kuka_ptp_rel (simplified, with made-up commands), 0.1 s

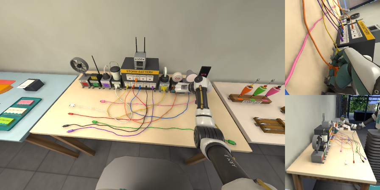R joints 44 14 68 57 -81 -98, 657 -220 24, 53 10 -84, 4 99 14, 3, tips 18 34 106, 20 58 108, 7 46 61, -10 44 55, -22 42 50. Torso joints 333. Base. Camera 96 3 582, 67 6 -74, 8 -100 -1

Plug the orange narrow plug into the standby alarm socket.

PTP_REL {A1 -0.33, A2 -0.26, A3 0.63, A4 -0.84, A5 0.57, A6 -0.66}
GRIP(0.1)
